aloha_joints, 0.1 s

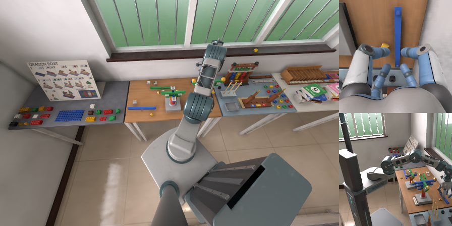R joints 61 -4 62 57 0 61 19, 421 -581 807, 0 0 -100, 24 -97 0, 43, tips 0 -31 158, 31 0 157, 0 31 157, -31 0 157. Torso joints 576. Base. Head -36 61. Camera -7 123 1530, 39 -29 -88, -59 -80 0
[1.068, -0.068, 1.090, 0.991, -0.003, 1.057, 0.334, 0.27, 0.000, -0.031, 0.158, 0.031, 0.000, 0.157, 0.000, 0.031, 0.157, -0.031, 0.000, 0.157, 0.576, 0.000, 0.000, 0.000, -0.636, 1.066]

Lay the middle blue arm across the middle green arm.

[1.046, -0.077, 1.098, 1.022, -0.004, 1.012, 0.364, 0.27, 0.000, -0.031, 0.157, 0.031, 0.000, 0.156, 0.000, 0.031, 0.157, -0.031, 0.000, 0.157, 0.576, 0.000, 0.000, -0.001, -0.636, 1.066]
